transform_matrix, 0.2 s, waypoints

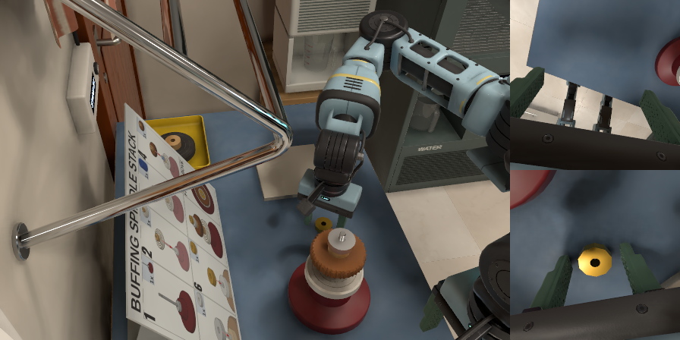R 371 -351 17, -1 0 -100, 70 -72 0, 56. L 428 58 276, 0 0 -100, 0 -100 0, 110. Base. Camera 730 188 828, -25 -65 -72, -94 34 2
right matrix: 0.716 0.698 -0.005 0.371 0.698 -0.716 -0.004 -0.351 -0.007 -0.001 -1.000 0.017; gripper: 0.056
left matrix: 1.000 0.000 0.000 0.428 0.000 -1.000 0.000 0.058 0.000 0.000 -1.000 0.276; gripper: 0.110
base: 0.000 0.000 0.000

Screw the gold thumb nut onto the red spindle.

right gripper: 0.016
left matrix: 1.000 0.000 0.000 0.428 0.000 -1.000 0.000 0.057 0.000 0.000 -1.000 0.276
